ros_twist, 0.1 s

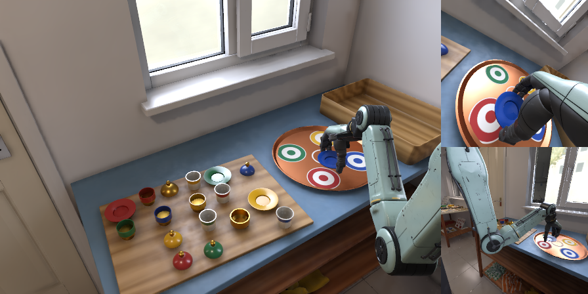R 507 -251 835, 0 1 -100, 91 -42 0, 90, tips 20 3 149, 31 111 150, 8 112 150, -13 51 67. Base. Camera -27 502 1543, 69 -41 -60, -54 -84 -4

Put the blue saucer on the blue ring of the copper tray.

twist: {linear: {x: -0.009, y: -0.240, z: -0.018}, angular: {x: 0.00, y: 0.02, z: -0.27}}
gripper: {position: 0.075}
thumb: {thumb_x: 0.000, thumb_y: 0.000, thumb_z: 0.000}
index: {index_x: 0.000, index_y: 0.000, index_z: 0.000}
middle: {middle_x: 0.000, middle_y: 0.000, middle_z: 0.000}
ring: {ring_x: 0.000, ring_y: 0.000, ring_z: 0.000}
cmd_vel: {linear: {x: 0.000, y: 0.000}, angular: {z: 0.00}}
